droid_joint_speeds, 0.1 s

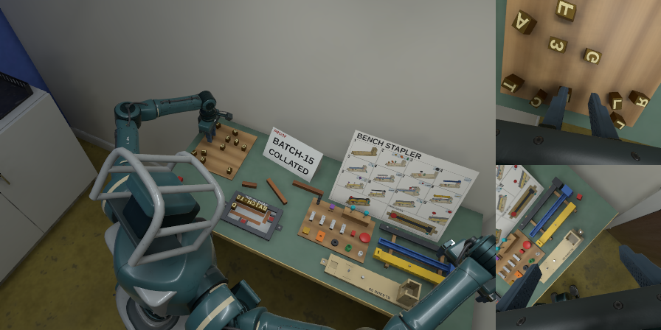R joints 125 55 -97 52 -90 102 -172, 530 -517 384, 29 -5 -96, -20 -98 -1, 110. L joints 95 66 -107 81 95 -77 -47, 483 451 60, 1 -1 -100, -87 -49 0, 30. Torso joints 352. Base. Camera -37 -395 1203, 38 45 -81, 76 -65 1

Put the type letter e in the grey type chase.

[0.00, 0.01, 0.00, 0.01, 0.00, 0.00, 0.00, 0.00, -0.06, -0.03, 0.03, -0.21, 0.03, 0.03, -0.14, 0.73, 0.000, 0.000, 0.000, 0.00]
